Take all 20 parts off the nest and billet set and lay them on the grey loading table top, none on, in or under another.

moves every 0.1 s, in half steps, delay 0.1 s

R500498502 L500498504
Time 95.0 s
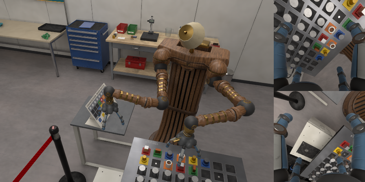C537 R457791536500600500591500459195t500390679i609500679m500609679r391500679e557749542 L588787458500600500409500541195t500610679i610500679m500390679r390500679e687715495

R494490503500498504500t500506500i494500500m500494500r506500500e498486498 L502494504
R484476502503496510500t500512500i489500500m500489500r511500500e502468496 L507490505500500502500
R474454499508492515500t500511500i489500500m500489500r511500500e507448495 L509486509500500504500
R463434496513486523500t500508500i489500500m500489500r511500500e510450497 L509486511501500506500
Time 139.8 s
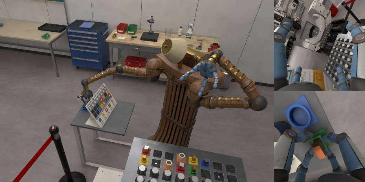C537 R371885695501600500496500600054t500463679i525500677m499536679r476500678e467785724 L599672502441528424427522565195t500610679i610500679m500390679r390500679e707709499

R502498500t500499500i501500500m500501500r499500500
R502496500t500498500i502500500m500501500r499500500
R502494500t500498500i502500500m500501500r498500500
R502488500t500495500i508500500m500505500r493500500
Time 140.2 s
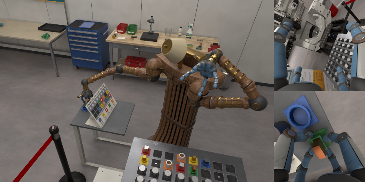C537 R371885695501600500496500600060t500460679i527500678m499539679r473500678e466785723 L599672502441528424427522565195t500610679i610500679m500390679r390500679e707709499

R502480500498502502500t500495500i514500500m501506499r485500500
R502472500498516502500t500498500i512500501m501504500
R500468502500532500500t500501500i508500501m501500500
R500474500500538500500t500503500
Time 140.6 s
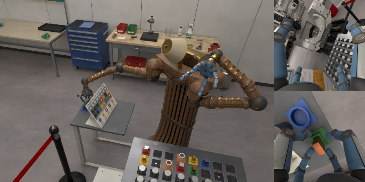C537 R371881695500600500505500600069t500455679i540500678m500544679r460500678e467783725 L599672502441528424427522565195t500610679i610500679m500390679r390500679e707709499

R502484500500536500500t500502500
R502490500500522500500
R502494500
hold
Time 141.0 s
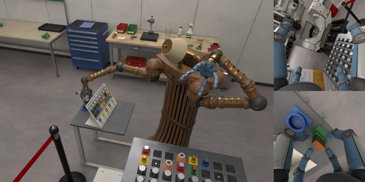C537 R371878695500600500526500597065t500458679i541500679m500543679r458500678e467781725 L599672502441528424427522565195t500610679i610500679m500390679r390500679e707709499

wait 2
Rr500500501
R506496499
hold
R504496500
hold
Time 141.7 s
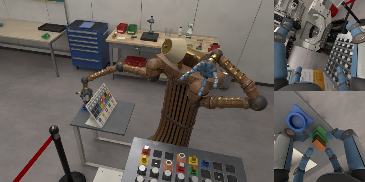C537 R371878695500600500526500597065t500458679i541500679m500543679r458500679e468781726 L599672502441528424427522565195t500610679i610500679m500390679r390500679e707709499

hold
R502498500t500506500i495500500m500495500r506500500
R502500500t500511500i490500500m500489500r511500500
R502498500t500513500i488500500m500488500r513500500
Rt500513500i488500500m500487500r513500500
Rt500513500i487500500m500487500r514500500
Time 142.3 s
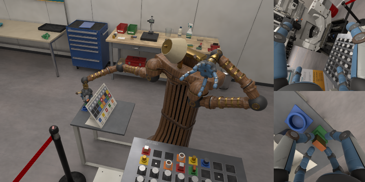C537 R371878694500600500526500597043t500470679i532500679m500532679r469500680e467781726 L599672502441528424427522565195t500610679i610500679m500390679r390500679e707709499

Rt500500499i487500500m500499499r514500499
Ri487500500r509500499
R502496502t500514494i491500494m500483492r510500494
R502482500t500523490i484500487m500472487r517500487
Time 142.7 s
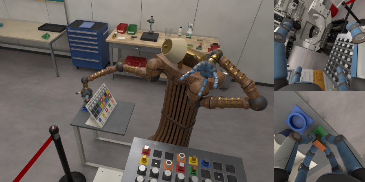C537 R371878694500600500526500597042t500470680i519500680m500531680r481499680e467781726 L599672502441528424427522565195t500610679i610500679m500390679r390500679e707709499

R504466500t500528487i477499481m500465482r526500481
R512450497i478499484m500464480r524500483
R522442495m499463479r523500484
R539458491t500525486i479499486m499464480
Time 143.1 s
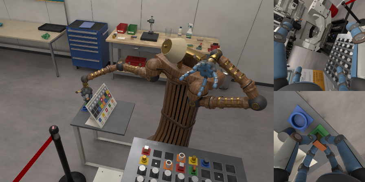C537 R372872694500600500526500597037t500474680i517501676m501530680r483500677e468778728 L599672502441528424427522565195t500610679i610500679m500390679r390500679e707709499

R553482488
R555510487
R543526491
R526536495500500498500
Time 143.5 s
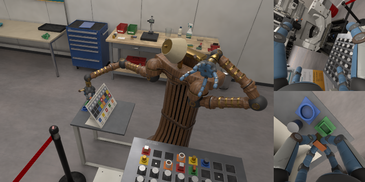C537 R381869692499600500526500597037t500474680i517501676m500530680r483500677e475776734 L599672502441528424427522565195t500610679i610500679m500390679r390500679e707709499

R510538499i480499487m499464479r522499485
R502530500
R502522500
R504508500
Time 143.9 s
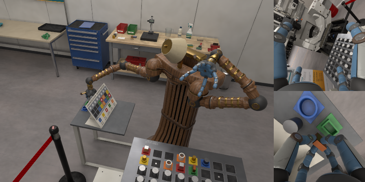C537 R384877691500600500526500597037t500474680i517501676m500530680r483500677e475780734 L599672502441528424427522565195t500610679i610500679m500390679r390500679e707709499

hold
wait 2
R502498500t500520489i485499491m499471485r517500489
R502500500t500507497i495500497m500490496r506500497
R502498500t500499500i501500500m500501500r499500500
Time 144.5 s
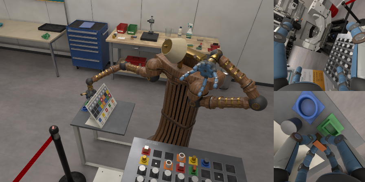C537 R384879691500600500526500597037t500474680i517501676m500530680r483500677e475781734 L599672502441528424427522565195t500610679i610500679m500390679r390500679e707709499

Rt500499500i501500500m500501500r499500500
R502496500t500498500i501500500m500501500r499500500
R502492500t500498499i502500499m500501499r498500499
R502476500t500495499i508500500m500504499r492500500
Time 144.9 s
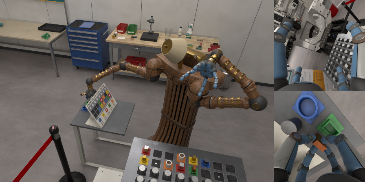C537 R384879691500600500526500597042t500471681i519501677m500533681r481500677e475781734 L599672502441528424427522565195t500610679i610500679m500390679r390500679e707709499

R500458500t500492499i515499502m500510499r483500501
R489436493t500488499i520499502m500513499r480500501e490474497
R472424481500498500500t500486500i521499502m500515500r479500502e474470483
R445430458500488500500t500484500i520500501m500516500r481500501
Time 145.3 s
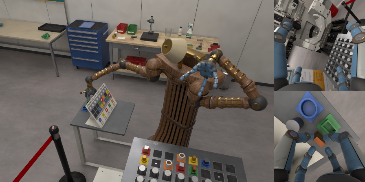C537 R383871691500600500526500597059t500462679i532500678m500541679r467500678e475777734 L599672502441528424427522565195t500610679i610500679m500390679r390500679e707709499

R427448432500480500500t500488500i516500501r485500501
R432460407500474500500m500505499
R447464394500472500500m500500499
R460464388500472502500m500499500
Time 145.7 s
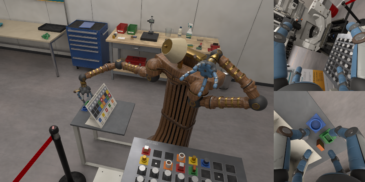C537 R369859677500600500512500599090t500446679i553500679m500556679r447500679e462771722 L599672502441528424427522565195t500610679i610500679m500390679r390500679e707709499

R464464388500470502500
R466466387500470502500
R466468385500472502500
R466468385500472502500
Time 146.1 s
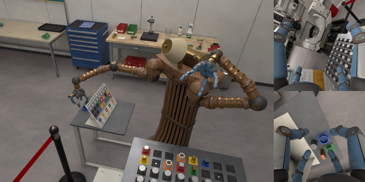C537 R360852652500600500490500599090t500446679i555500679m500555679r446500679e450768704 L599672502441528424427522565195t500610679i610500679m500390679r390500679e707709499

R466466383500472500500
R468466383500472500500
R476466384500470502500
R492468382500470502500
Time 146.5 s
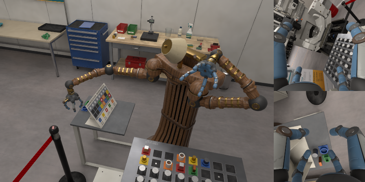C537 R352845627501600500469501595090t500446679i555500679m500555679r446500679e440765681 L599672502442528424427522565195t500610679i610500679m500390679r390500679e707709499

R512470382500472502500
R534474385500472502500
R551478391500472502500
R566480397498472502500
